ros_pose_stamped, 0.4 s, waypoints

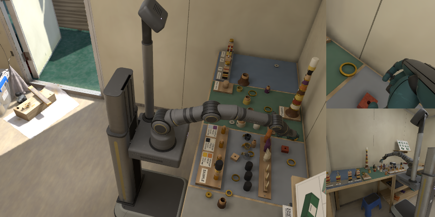R 695 144 99, -3 32 -95, 100 7 0, 29, tips 13 11 90, 13 67 92, 6 36 62. Base. Camera 314 -1012 1318, -17 69 -70, 97 25 1
pose: {position: {x: 0.6954, y: 0.1436, z: 0.0992}, orientation: {x: -0.671, y: -0.723, z: -0.110, w: 0.121}}
gripper: {position: 0.0285}
thumb: {thumb_x: 0.0127, thumb_y: 0.0108, thumb_z: 0.0905}
index: {index_x: 0.0129, index_y: 0.0674, index_z: 0.0916}
middle: {middle_x: 0.0057, middle_y: 0.0364, middle_z: 0.0617}
base: {forward: 0.0000, left: 0.0000, turn_left: 0.000}

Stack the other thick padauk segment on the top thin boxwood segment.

pose: {position: {x: 0.7172, y: 0.1256, z: 0.0486}, orientation: {x: -0.625, y: -0.763, z: -0.105, w: 0.129}}
gripper: {position: 0.0289}
thumb: {thumb_x: 0.0127, thumb_y: 0.0105, thumb_z: 0.0902}
index: {index_x: 0.0128, index_y: 0.0672, index_z: 0.0915}
middle: {middle_x: 0.0057, middle_y: 0.0364, middle_z: 0.0618}
base: {forward: 0.0000, left: -0.0002, turn_left: 0.000}
